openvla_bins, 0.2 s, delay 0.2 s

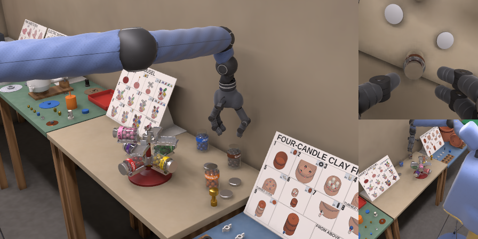R 191 41 1686, 10 86 50, -85 -18 49, 52, tips 0 -38 176, 15 37 178, -15 36 178. Base. Camera 899, -5 -91 -41

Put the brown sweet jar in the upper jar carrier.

129 129 129 128 128 128 87 128 128 128 128 128 128 128 128 128 128 128 128
